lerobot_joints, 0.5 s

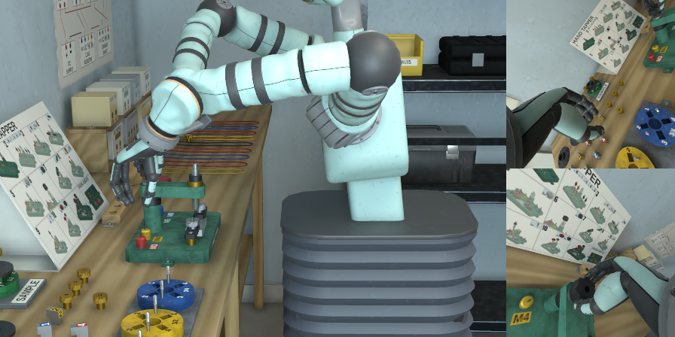R joints 126 17 -103 91 124 -104 166, 457 52 163, 0 -1 -100, 77 -64 0, 38, tips 13 14 105, 21 64 105, 6 64 105. L joints 60 124 -62 114 137 -48 -6, 403 455 218, 0 0 -100, -94 34 0, 19, tips 13 -24 105, 20 -55 105, 5 -55 105. Torso joints 254. Base. Camera 127 1760 617, 6 -96 -26, -100 -6 -1
{"right_j1.pos": 125.7, "right_j2.pos": 17.3, "right_j3.pos": -102.7, "right_j4.pos": 90.6, "right_j5.pos": 124.4, "right_j6.pos": -103.9, "right_j7.pos": 166.3, "right_grip.pos": 47, "right_thumb_x.pos": 13.1, "right_thumb_y.pos": 14.0, "right_thumb_z.pos": 104.6, "right_index_x.pos": 20.9, "right_index_y.pos": 64.1, "right_index_z.pos": 105.5, "right_middle_x.pos": 5.6, "right_middle_y.pos": 64.1, "right_middle_z.pos": 105.2, "left_j1.pos": 60.3, "left_j2.pos": 123.7, "left_j3.pos": -62.0, "left_j4.pos": 113.7, "left_j5.pos": 137.2, "left_j6.pos": -48.1, "left_j7.pos": -5.9, "left_grip.pos": 23, "left_thumb_x.pos": 12.5, "left_thumb_y.pos": -23.9, "left_thumb_z.pos": 104.6, "left_index_x.pos": 20.1, "left_index_y.pos": -55.4, "left_index_z.pos": 105.2, "left_middle_x.pos": 5.3, "left_middle_y.pos": -54.9, "left_middle_z.pos": 105.0, "t1.pos": 253.5, "forward.pos": 0.0, "left.pos": 0.0, "turn_left.pos": 0.0}

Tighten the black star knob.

{"right_j1.pos": 113.5, "right_j2.pos": 31.3, "right_j3.pos": -91.6, "right_j4.pos": 106.8, "right_j5.pos": 94.2, "right_j6.pos": -90.7, "right_j7.pos": 130.4, "right_grip.pos": 56, "right_thumb_x.pos": 12.1, "right_thumb_y.pos": 8.9, "right_thumb_z.pos": 104.7, "right_index_x.pos": 20.7, "right_index_y.pos": 69.1, "right_index_z.pos": 105.6, "right_middle_x.pos": 5.5, "right_middle_y.pos": 69.2, "right_middle_z.pos": 105.4, "left_j1.pos": 60.3, "left_j2.pos": 123.7, "left_j3.pos": -62.0, "left_j4.pos": 113.6, "left_j5.pos": 137.2, "left_j6.pos": -48.1, "left_j7.pos": -5.9, "left_grip.pos": 24, "left_thumb_x.pos": 12.4, "left_thumb_y.pos": -23.1, "left_thumb_z.pos": 104.4, "left_index_x.pos": 20.1, "left_index_y.pos": -55.6, "left_index_z.pos": 105.3, "left_middle_x.pos": 5.2, "left_middle_y.pos": -54.7, "left_middle_z.pos": 104.6, "t1.pos": 253.5, "forward.pos": 0.0, "left.pos": 0.1, "turn_left.pos": 0.0}
